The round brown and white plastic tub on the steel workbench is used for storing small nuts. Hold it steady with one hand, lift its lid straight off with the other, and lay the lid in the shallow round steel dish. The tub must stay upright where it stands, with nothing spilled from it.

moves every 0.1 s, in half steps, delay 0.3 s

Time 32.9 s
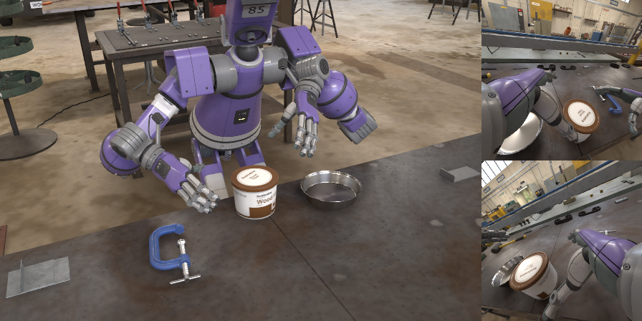C528 R478631465581554523527500404096t515464606i521629607m504630608r487631604e405647534 L520614483440574470466511593096t515512623i524370610m504363616r484366608e582635553

R562542519512500476500t500503503i500496503m500496503r500496503 L446526482e488488486
R568540520512500478500t500501500m500498501 L446528482e476496484
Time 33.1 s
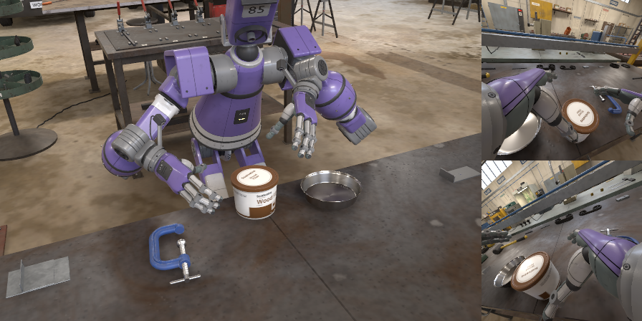C528 R480632466583551524527501404096t515466609i521627609m504628611r487628607e406648535 L518615483440574470466511593096t515512623i524370610m504363616r484366608e582636553

R564534517507502483500t500508503i500494503m500496501 L452526484500498500500
R554526516504502490500t500502500i500499500m500499500 L462520487
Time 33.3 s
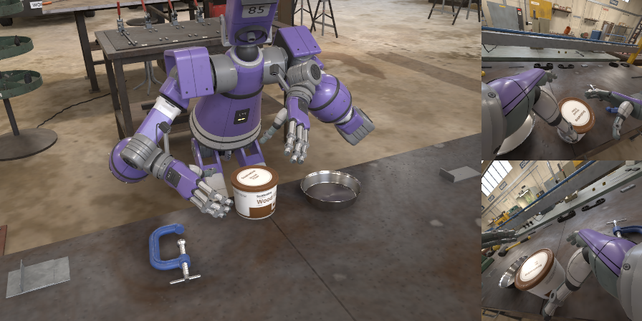C528 R486636468586543526527503404096t515468611i521625612m504625613r487625609e409653537 L513617481440574470466510593096t515512623i524370610m504363616r484366608e580636552

R542516513t500504503i500497502m500498501 L475514492
R523508508t500508505i500495503m500497502 L487508496
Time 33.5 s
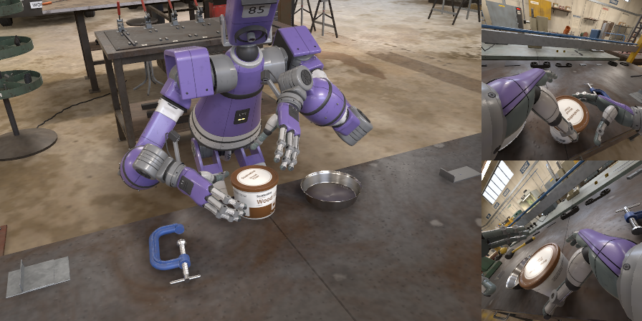C528 R493640470589536527528505404096t515469612i521622613m504623614r487623611e413658539 L507620479440574470466510593096t515512623i524370610m504363616r484366608e578635550

Rt500513507i500491504m500495502
R500500500t500495497i500503498m500502499
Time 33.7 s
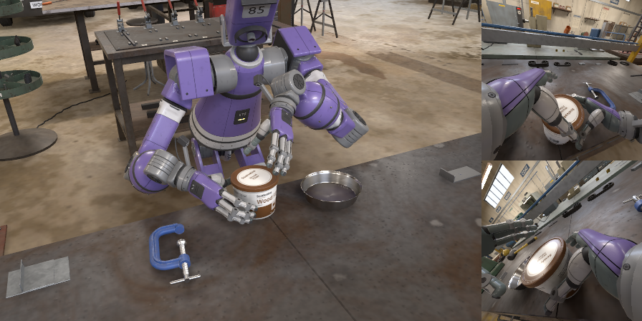C528 R499642472590533527527505404096t515473613i521620614m504622614r487623611e417661541 L503622478440574469465510593096t515512623i524370610m504363616r484366608e575636549

Rt500491495i500507496
Rt500494497i500504500m500501502r500498502 L500502500
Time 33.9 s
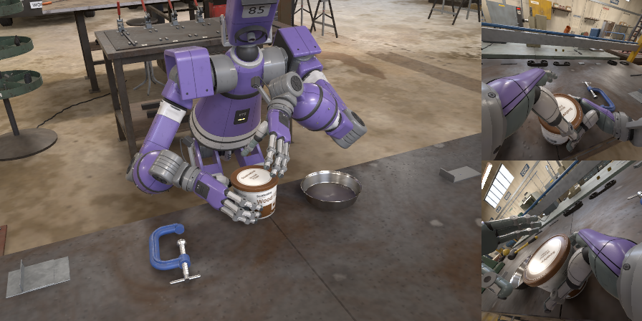C528 R501643473590533527527505404096t515477617i521617616m504620616r487623611e418662541 L502623477440574469465511593096t515512623i524370610m504363616r484366608e573636548

Rt500501501m500497503r500495504 L494510499
Rt500503502i500496503m500496503 L489520496
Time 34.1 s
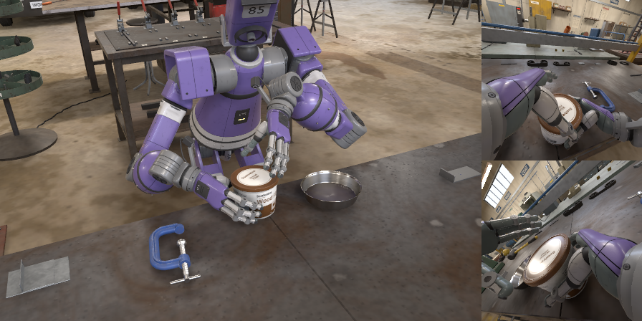C528 R501643473590533527527505404096t515477617i521617616m504620615r487623611e418662541 L502623477440574469465511593096t515512623i524370610m504363616r484366608e573636548

Rt500504502i500493504m500494503r500494504 L487528496
Rt500503502i500493504m500495503r500495503 L490530496
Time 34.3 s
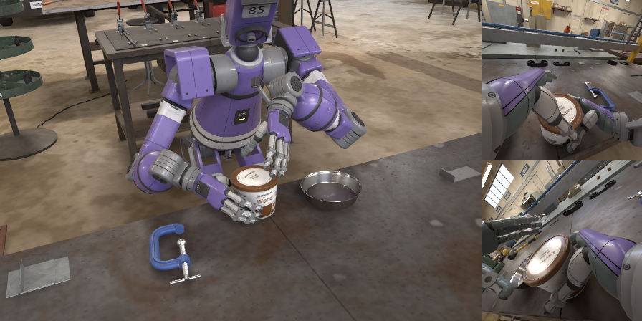C528 R501643473590533527527505404096t515474615i521621615m504621616r487622612e418662541 L502623477440574469465511593096t515512623i524370610m504363616r484366608e573636548

Rm500496503r500495503 L494530497
Rt500502501i500495503m500496503r500495503 L499524496
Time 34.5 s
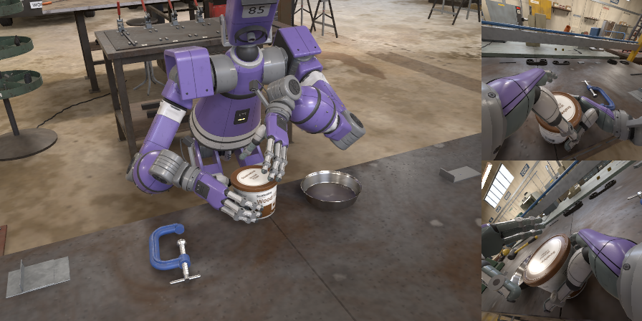C528 R501643473590533527527505404096t515475616i521618617m504618618r487619615e418662541 L501626477440574469465510593096t515512623i524370610m504363616r484366608e572638549

Rt500502501i500496503m500496503r500496503 L501514492
Rt500503502i500495503m500495503r500496503 L504508489
